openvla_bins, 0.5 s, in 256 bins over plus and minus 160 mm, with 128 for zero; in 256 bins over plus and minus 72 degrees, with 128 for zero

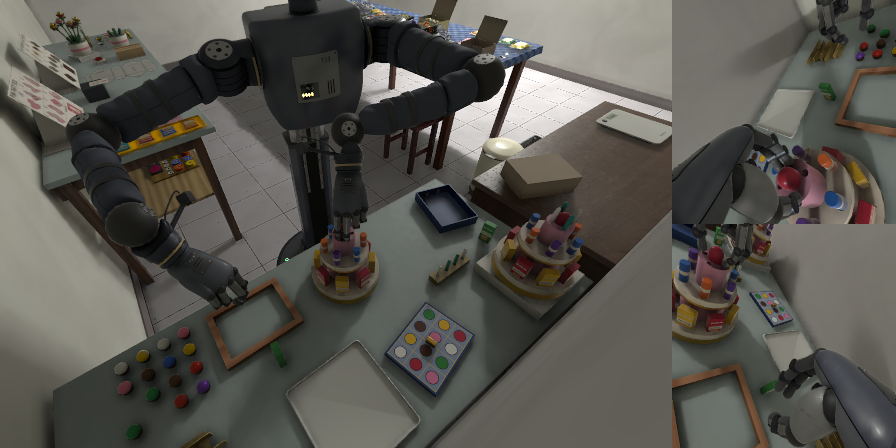R -218 143 632, 5 68 73, 96 18 -23, 24, tips 15 27 125, 24 67 125, 6 66 125, -10 40 66, -22 39 59. L 17 8 739, 4 68 73, 2 -73 68, 33, tips 15 -23 124, 24 -70 126, 6 -71 125, -10 -40 66, -22 -40 59. Base. Camera 740, -5 -69 -73

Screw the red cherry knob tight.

128 128 128 128 128 128 64 128 128 128 128 128 128 128 128 128 128 128 128 128 128 128 128 128 128 124 78 74 54 128 122 128 128 135 128 129 134 128 128 128 128 128 128 128 128 128 128
